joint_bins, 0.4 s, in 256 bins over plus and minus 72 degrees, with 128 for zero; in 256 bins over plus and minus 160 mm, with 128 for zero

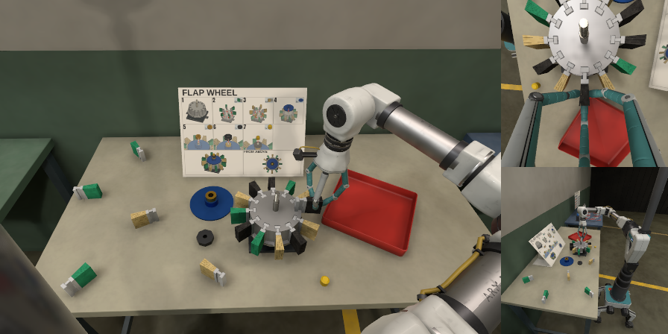R joints 110 65 -98 100 -81 94 -114, 501 -299 127, -1 4 -100, 86 -52 -3, 16, tips 0 -15 198, 12 8 199, -12 7 198. Torso joints 297. Base. Camera -1 -86 752, 72 -4 -69, -5 -100 1

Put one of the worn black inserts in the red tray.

131 132 131 120 128 135 130 1 128 128 128 128 128 128 128 128 128 128 128 128 128
